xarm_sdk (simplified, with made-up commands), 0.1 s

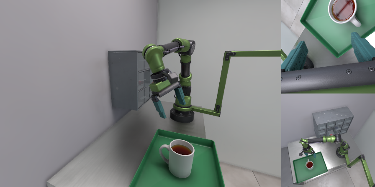R 423 79 244, -21 32 -92, 85 -40 -33, 94. Camera 869 240 440, -78 -55 -29, -57 82 0
arm.set_servo_cartesian([423.3, 79.4, 243.9, -160.3, -11.1, 60.8])
arm.set_gripper_position(850)

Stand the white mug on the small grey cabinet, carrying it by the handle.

arm.set_servo_cartesian([440.8, 75.4, 207.6, -162.1, -18.4, 71.8])
